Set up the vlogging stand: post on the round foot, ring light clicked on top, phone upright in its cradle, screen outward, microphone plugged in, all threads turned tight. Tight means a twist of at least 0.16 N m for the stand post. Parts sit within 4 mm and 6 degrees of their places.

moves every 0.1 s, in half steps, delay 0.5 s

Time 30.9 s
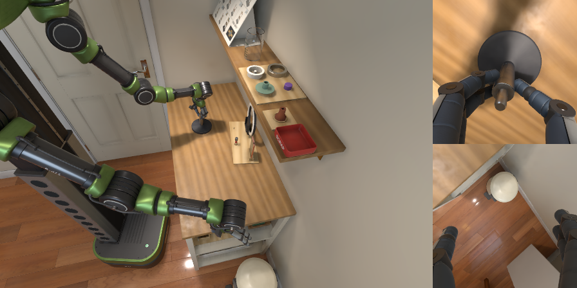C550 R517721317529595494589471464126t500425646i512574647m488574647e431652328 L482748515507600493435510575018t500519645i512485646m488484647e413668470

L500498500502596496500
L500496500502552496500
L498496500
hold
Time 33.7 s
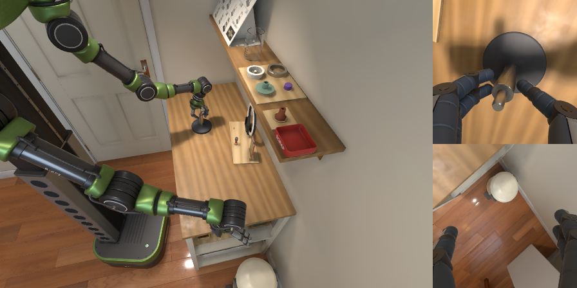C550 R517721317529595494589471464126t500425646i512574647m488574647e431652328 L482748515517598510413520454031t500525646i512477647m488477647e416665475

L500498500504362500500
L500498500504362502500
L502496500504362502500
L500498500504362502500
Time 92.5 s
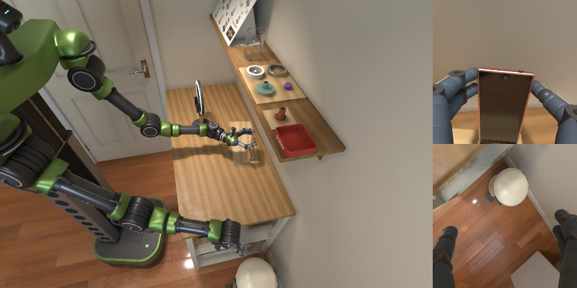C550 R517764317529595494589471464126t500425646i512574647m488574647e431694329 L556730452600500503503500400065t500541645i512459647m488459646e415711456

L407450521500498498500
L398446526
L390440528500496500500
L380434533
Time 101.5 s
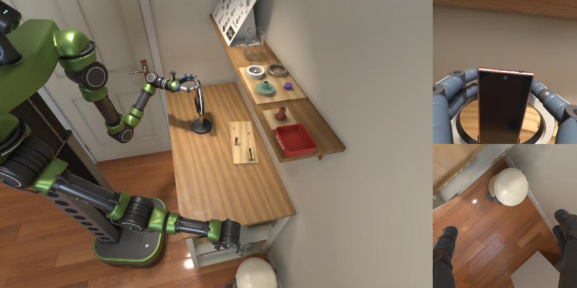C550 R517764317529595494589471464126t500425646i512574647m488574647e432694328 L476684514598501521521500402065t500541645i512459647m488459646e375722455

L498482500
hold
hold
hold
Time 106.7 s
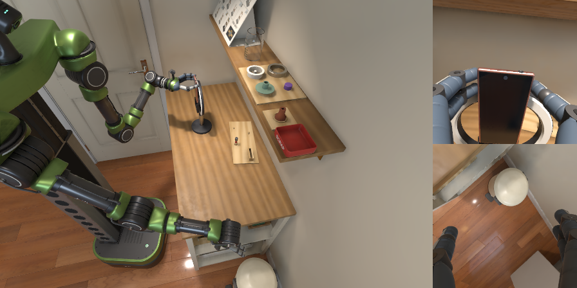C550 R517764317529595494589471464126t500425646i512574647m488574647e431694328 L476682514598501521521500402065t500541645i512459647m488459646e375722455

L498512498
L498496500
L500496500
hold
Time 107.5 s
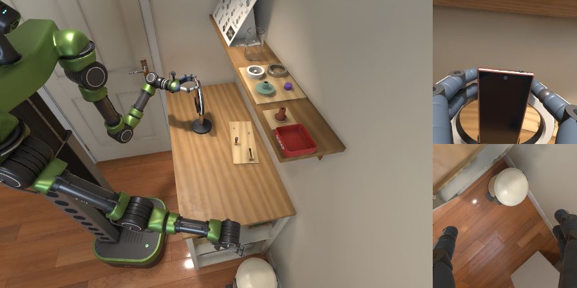C550 R517764317529595494589471464126t500425646i512574647m488574647e432694328 L476684514598501521521501402065t500541645i512459647m488459646e375722455

L498482500
L498482500
hold
hold
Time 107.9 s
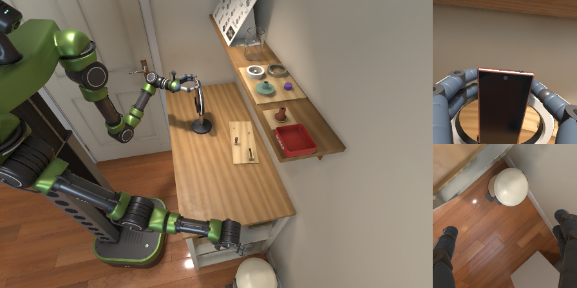C550 R517764317529595494589471464126t500425646i512574647m488574647e431694328 L476684514598501521521500402065t500541645i512459647m488459646e375722455

hold
hold
hold
L496500500
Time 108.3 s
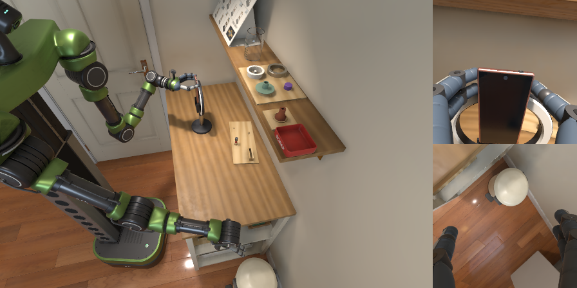C550 R517764317529595494589471464126t500425646i512574647m488574647e431694328 L476682514598501521521500402065t500541645i512459647m488459646e376722456

L492502500
L490506499502500502500
L494508500
L500508500
L502510500
L500510500
L498512500
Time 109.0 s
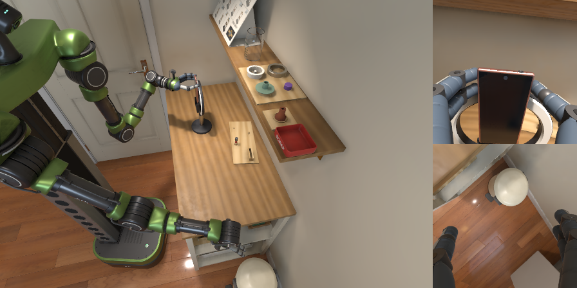C550 R517764317529595494589471464126t500425646i512574647m488574647e431694328 L476682514598501521521500402065t500541645i512459647m488459646e375722455

L498498500500500500500t500478497i500519496
hold
hold
hold
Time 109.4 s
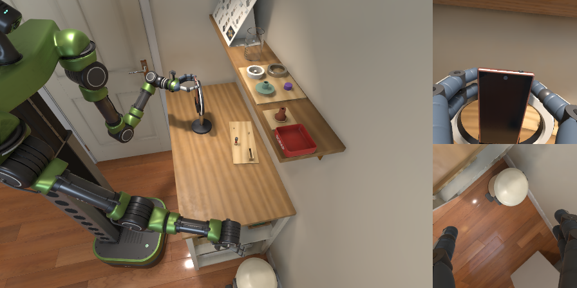C550 R517764317529595494589471464126t500425646i512574647m488574647e431694328 L476684514598502521521501402065t500541645i512459647m488459646e375722455

hold
hold
L498488498498500500500
L498480498
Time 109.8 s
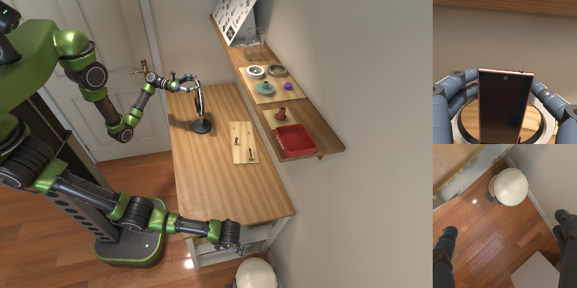C550 R517764317529595494589471464126t500425646i512574647m488574647e431694328 L476684514598502521521502402065t500542645i512459646m488459646e375722455

L498480500
hold
hold
hold
L496498498
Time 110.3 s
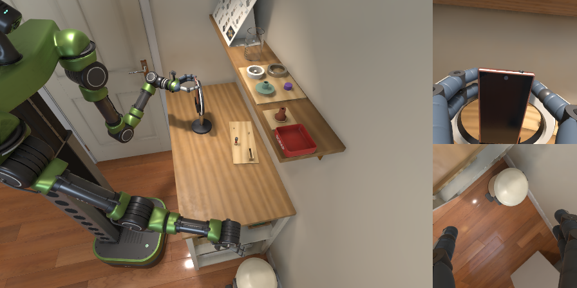C550 R517764317529595494589471464126t500425646i512574647m488574647e431694328 L476683514598502521521501402065t500542645i512460646m488460646e376722456

L494500498500500498500
L490504497
L488506497500502496500
L490508497
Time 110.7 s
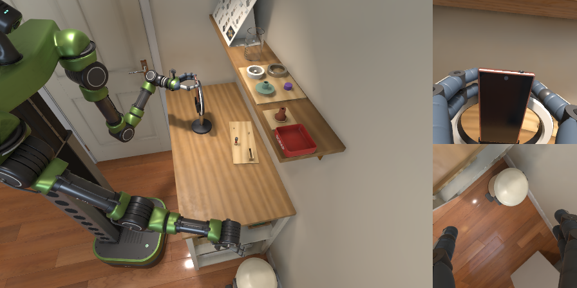C550 R517764317529595494589471464126t500425646i512574647m488574647e431694328 L476682514598502521521500402065t500542645i512460646m488460646e376722456

L494510500
L498512500
L498512500
L498512498
L498512498
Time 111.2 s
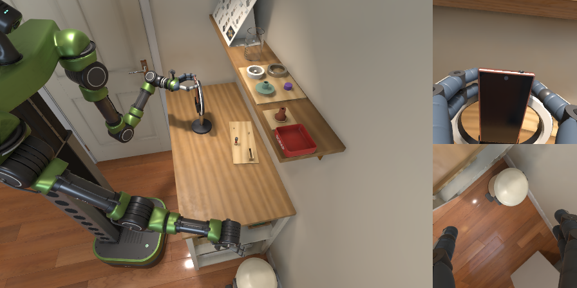C550 R517764317529595494589471464126t500425646i512574647m488574647e431694328 L475683514598501521521500402065t500542645i512460646m488460646e375722455

L498512500
L498512500
L496512500
L496512500
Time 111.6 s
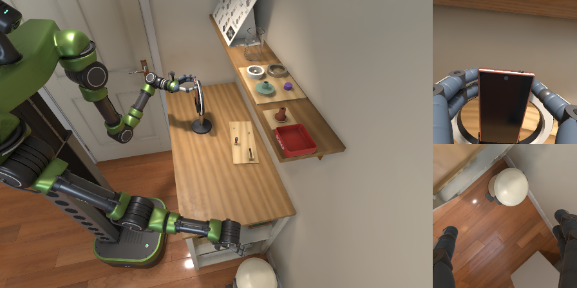C550 R517764317529595494589471464126t500425646i512574647m488574647e431694328 L475685514598500520520500402065t500542645i512460646m488460646e374722454

L498512500
L498510500
L498510498
L498510498
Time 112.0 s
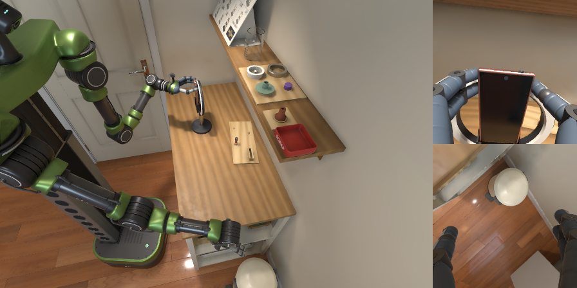C550 R517764317529595494589471464126t500425646i512574647m488574647e431694328 L475688514598500520520500402065t500542645i512460646m488460646e374722453

L498512498
L498512500
L498512500
L496512500
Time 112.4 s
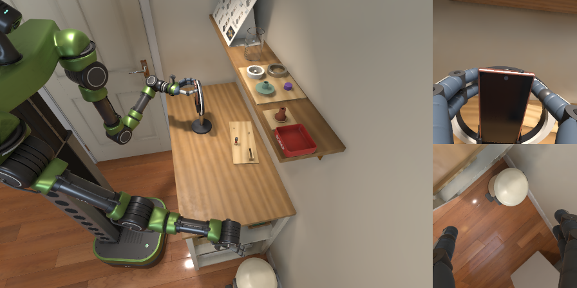C550 R517764317529595494589471464126t500425646i512574647m488574647e431694328 L475690514598500520520500402065t500542645i512460646m488460646e373722452

L496512500
L496512500
L498512500
L498512498
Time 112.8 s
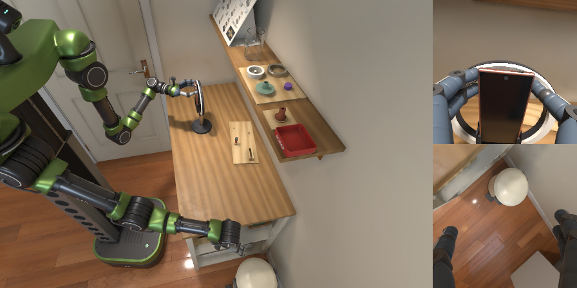C550 R517764317529595494589471464126t500425646i512574647m488574647e431694328 L475693514598500520520500402065t500542645i512460646m488460646e373722451

L498510498
L498510498
L498510500
L498512500
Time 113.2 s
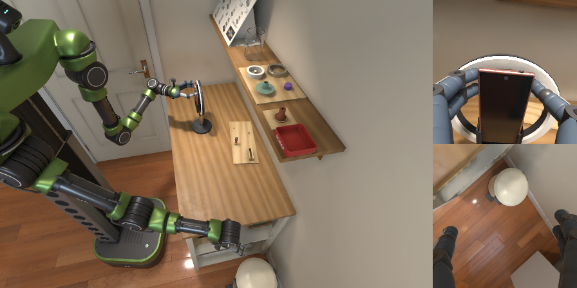C550 R517764317529595494589471464126t500425646i512574647m488574647e431694328 L475695514598500520520500402065t500542645i512460646m488460646e372722451

L498512500
L498512500
L498510500
hold
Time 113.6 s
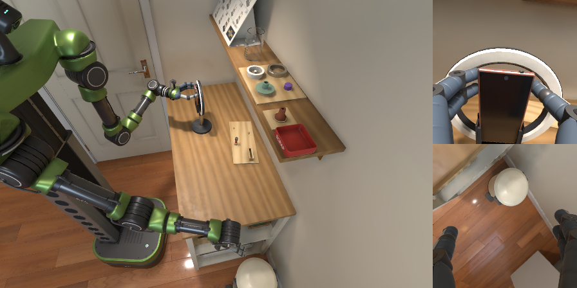C550 R517764317529595494589471464126t500425646i512574647m488574647e431694328 L475698514598500520520500402065t500542645i512460646m488460646e372722450

L498498500
hold
hold
hold
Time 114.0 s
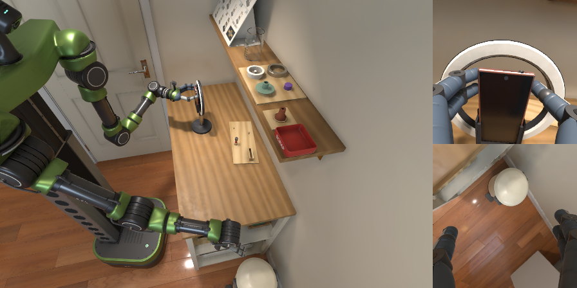C550 R517764317529595494589471464126t500425646i512574647m488574647e431694328 L475700514598500520520500402065t500542645i512460646m488460646e371722449

hold
hold
Lt500479497i500516497m500517497
Lt500490499i500507499m500508499
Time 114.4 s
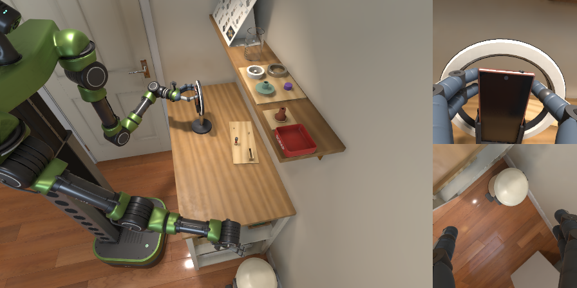C550 R517764317529595494589471464126t500425646i512574647m488574647e431694328 L475700514598500520520500402065t500542645i512460646m488460646e372722450

L496498500t500501500i500499500m500499500
Lt500502500i500499500m500498500
Lt500503500i500498500m500497500
Lt500503500i500497500m500497500
Lt500509500i500490500m500491500
Lt500509500i500490500m500490500
Li500492500
hold
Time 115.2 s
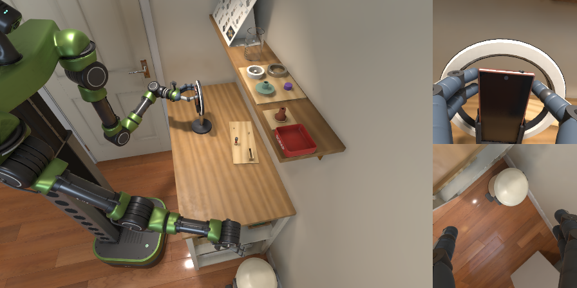C550 R517764317529595494589471464126t500425646i512574647m488574647e431694328 L475700514598500520520500402070t500545645i512458646m488457646e371722449

hold
hold
hold
hold
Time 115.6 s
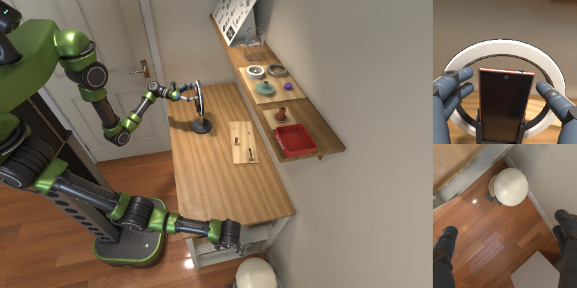C550 R517764317529595494589471464126t500425646i512574647m488574647e431694328 L475700514598500520520500402089t500553645i512448646m488448646e371722449

L496500498
L482500495
L466500492
L451498489
L445502487
L451510477500502500500
L462526462498504500500
L477548441496510498500
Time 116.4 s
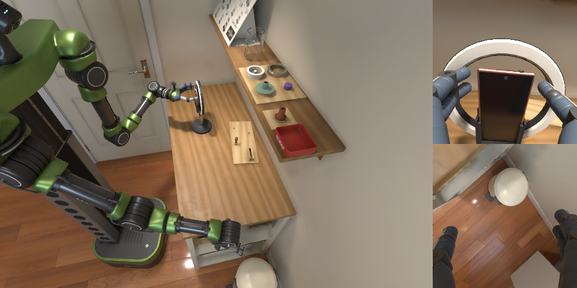C550 R517764317529595494589471464126t500425646i512574647m488574647e431694328 L474700514598500520520500402091t500554645i512447646m488447646e371722449

L493570421494512496500
L507584410494514496500
L517590407494516498500
L525586415494514498500
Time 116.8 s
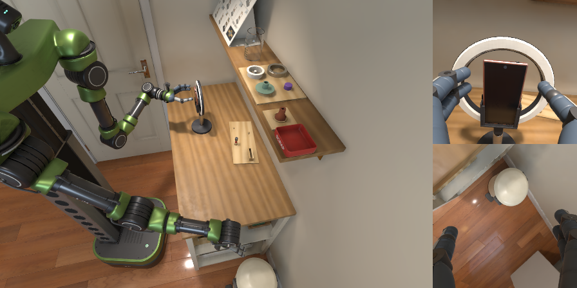C550 R517764317529595494589471464126t500425646i512574647m488574647e431694328 L465701511598500520520500402091t500554645i512447646m488447646e368722443

L534582426494512500500
L546578439
L555574445496504502500
L563570452498500502500
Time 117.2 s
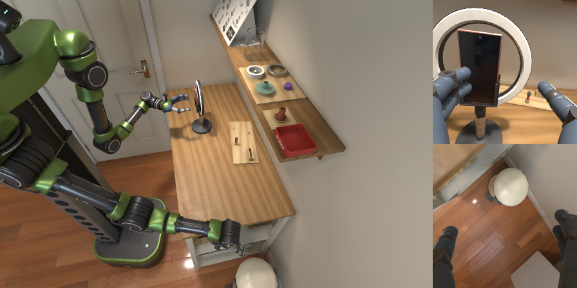C550 R517764317529595494589471464126t500425646i512574647m488574647e431694328 L464712498599499514514497401091t500554645i512447646m488447646e362720434

L571566458500496504500
L586566465502492506500
L604570466502486508500
L620572469503482510500
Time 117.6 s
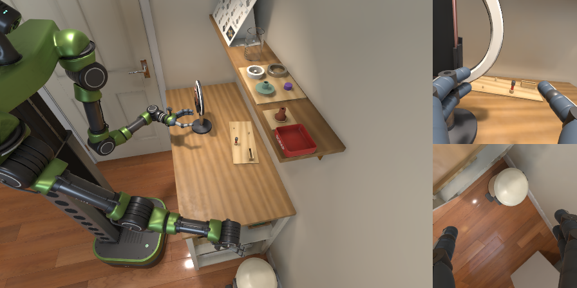C550 R517764317529595494589471464126t500425646i512574647m488574647e432694328 L471729483600498507507493400091t500554645i512447646m488447646e357719434

L628572471505480512500
L628564477505480512500
L621556481505480512500
L601540490503484510500
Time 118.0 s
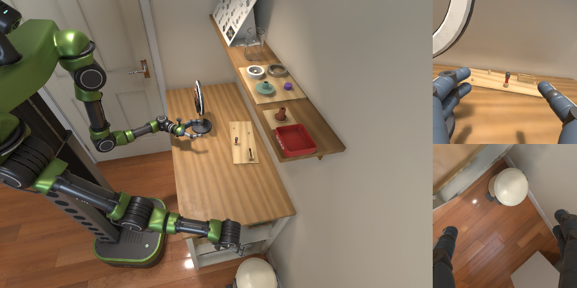C550 R517764317529595494589471464126t500425646i512574647m488574647e432694328 L486742475600501510510493401091t500554645i512447646m488447646e360721442

L576524498502490508500
L546510503
L520502503
L504498502
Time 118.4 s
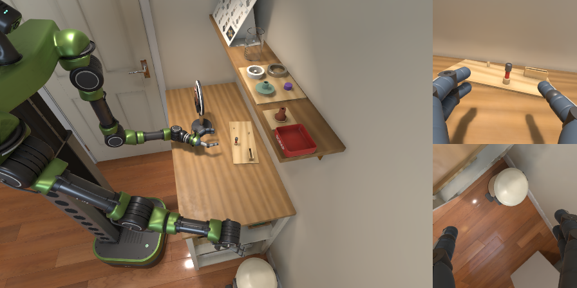C550 R517764317529595494589471464126t500425646i512574647m488574647e431694328 L508755470597506522522497403091t500554645i512447646m488447646e375722451

hold
hold
L514498505502500500500t500497500i500503500m500502500
L529500510t500489500i500511500m500511500
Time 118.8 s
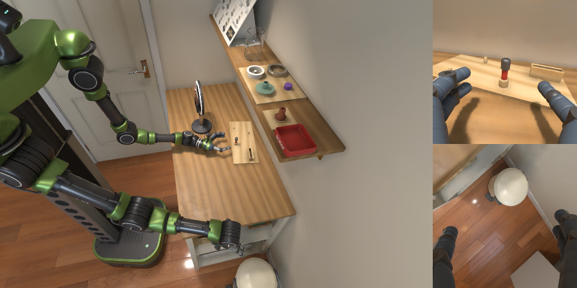C550 R517764317529595494589471464126t500425646i512574647m488574647e431694328 L521760470595510528528500404091t500554645i512447646m488447646e385721453

L541500512t500487500i500513500m500513500
L543502513t500487500i500513500m500512500
L543500513t500488500i500513500m500512500
L541500512t500488500i500512500m500512500
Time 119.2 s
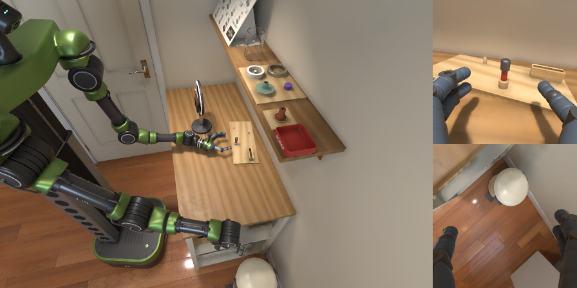C550 R517764317529595494589471464126t500425646i512574647m488574647e431694328 L522760470595510528528500404091t500554645i512447646m488447646e385721453

L533500512t500488500i500512500m500512500
L525500510t500488500i500512500m500512500
L516498505t500488500i500511500m500512500
Lt500488500i500511500m500512500
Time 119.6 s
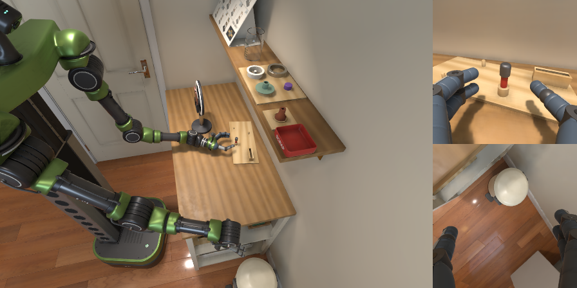C550 R517764317529595494589471464126t500425646i512574647m488574647e431694328 L528760472595510528528500404066t500542645i512459646m488458646e393720455

Lt500493500i500511500m500511500
Lt500496499i500503499m500503499
Lt500491497i500506498m500506498
Lt500485493i500510496m500509496
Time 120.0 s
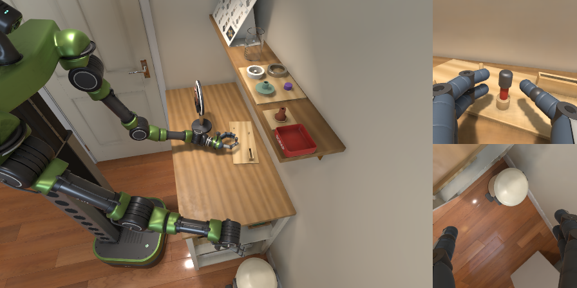C550 R517764317529595494589471464126t500425646i512574647m488574647e431694328 L536761474595510528528500404033t500525645i512475646m488474647e402717457

Lt500486494i500511496m500510497
Li500513496m500509497
hold
Lt500484493i500516494m500513495
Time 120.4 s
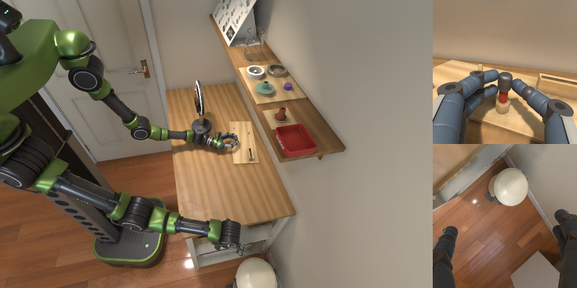C550 R517764317529595494589471464126t500425646i512574647m488574647e431694328 L536761474595510528528500404016t500517645i512483646m488484646e402717457

L498490500t500474486i500524489m500521490
L498480500t500470481i500528486m500525487
L496472500t500470481
L496468500t500471482i500529485m500525487
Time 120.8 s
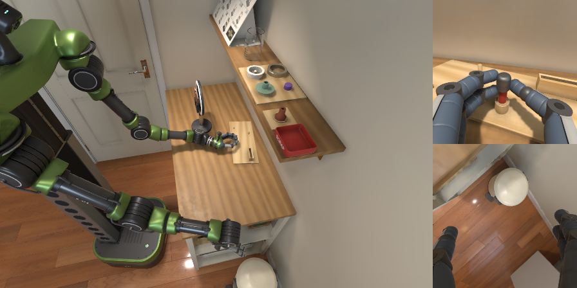C550 R517764317529595494589471464126t500425646i512574647m488574647e431694328 L536761474595510528528500404012t500514644i512483646m488486646e402717457

L496464500t500471483m500526487
L494456500
L484440499500502498500
L472424498500504496500
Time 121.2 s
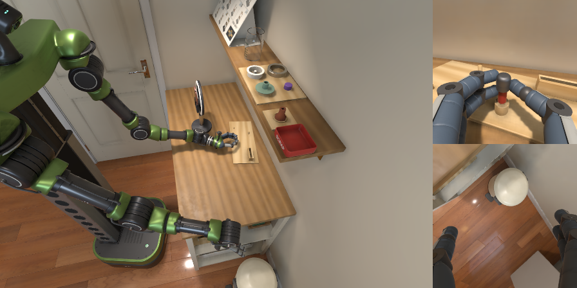C550 R517764317529595494589471464126t500425646i512574647m488574647e431694328 L536759474595510528528500404010t500512643i512484646m488486645e401717457

L460406498500506496500
L450396497500506496500
L442388497500506496500
L438384496500506498500t500472484m500526486
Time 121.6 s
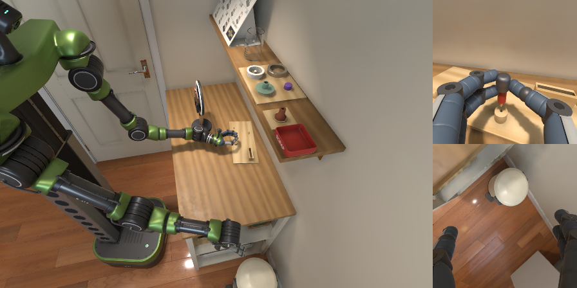C550 R517764317529595494589471464126t500425646i512574647m488574647e431694328 L536752474595510528528500404010t500512643i512484646m488486645e397719456

L436378498500506498500
L434374500
L430374502500504500500
L429376508
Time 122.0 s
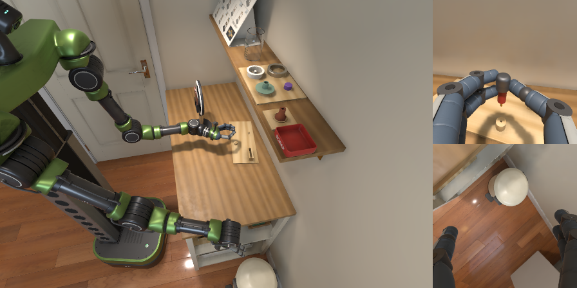C550 R517764317529595494589471464126t500425646i512574647m488574647e431694328 L529735474597509525525500403010t500512643i512484646m488486645e386721454

L431388514502502500500
L433400520
L434414526502500500500
L434422534
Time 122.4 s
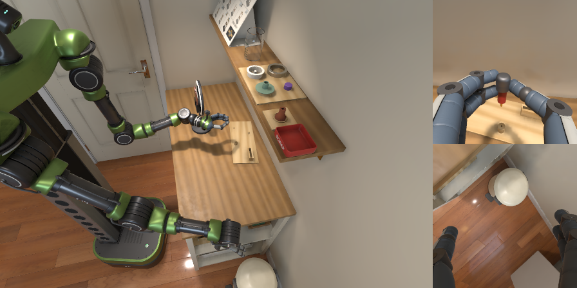C550 R517764317529595494589471464126t500425646i512574647m488574647e431694328 L519716473597508522522500402010t500512643i512484646m488486645e379722452

L433430542500500502500
L431436552500498502500
L426446562
L426454570498496500500
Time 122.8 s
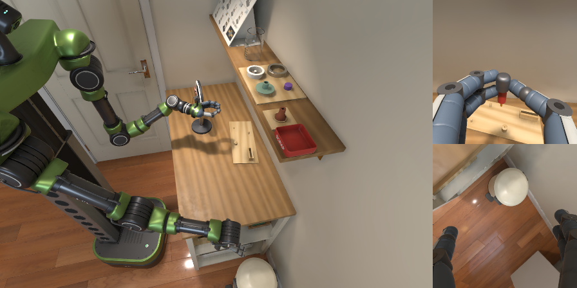C550 R517764317529595494589471464126t500425646i512574647m488574647e431694328 L505694476598509520520501402010t500512643i512484646m488486645e373722451

L432468574498496500500t500473485i500530484
L444480573500496500500
L456492568500496500500
L468500560500496500500
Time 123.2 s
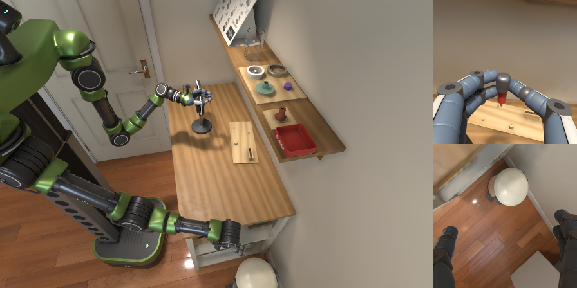C550 R517764317529595494589471464126t500425646i512574647m488574647e431694328 L493681484597510521521501402010t500512643i512484646m488486645e373722451

L475506553
L479512547502496500500
L484520535
L489524525
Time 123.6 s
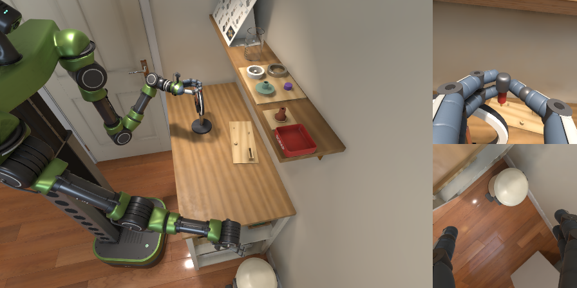C550 R517764317529595494589471464126t500425646i512574647m488574647e431694328 L482676495597510522522500403010t500512643i512484646m488486645e374722452

L493518514m500527485
L496508506
hold
hold
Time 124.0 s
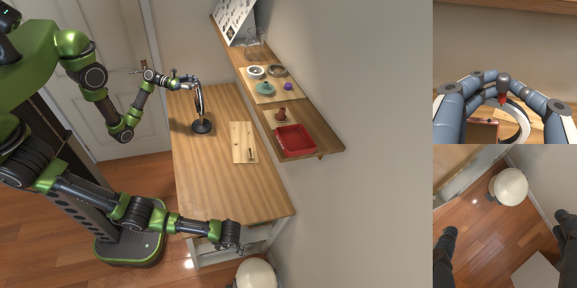C550 R517764317529595494589471464126t500425646i512574647m488574647e431694328 L477677506596510524524501403010t500512643i512484646m488486645e375722455

hold
L496500498500500502500
L494502496500500504500
L492506494502500506500t500473486
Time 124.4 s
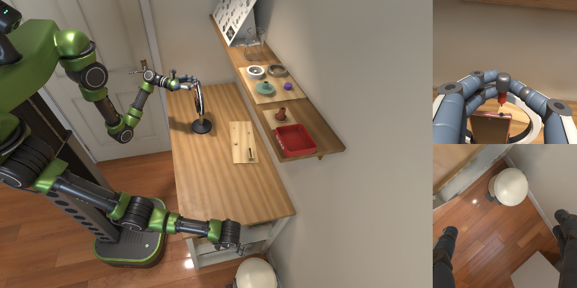C550 R517764317529595494589471464126t500425646i512574647m488574647e431694328 L476681509596510525525501403010t500512643i512484646m488486645e375722454

L494508494
L496512496
L496512498
L498512500
L498512500
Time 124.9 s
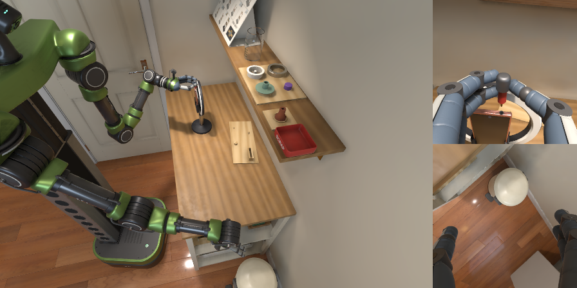C550 R517764317529595494589471464126t500425646i512574647m488574647e431694328 L476681509596512525525502403010t500513643i512484646m488487645e375722454

L498512500
hold
hold
hold
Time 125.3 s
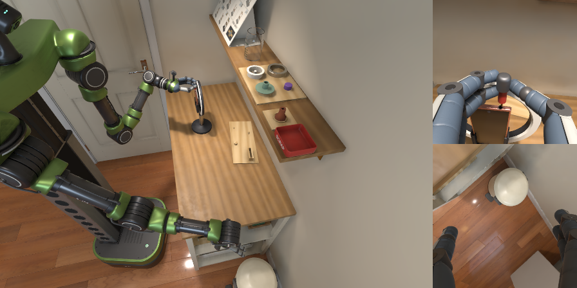C550 R517764317529595494589471464126t500425646i512574647m488574647e431694328 L475683508596513525525503403010t500513643i512484646m488487645e374722453

L498500500
L498504500
L498510500
L498512500500500502500
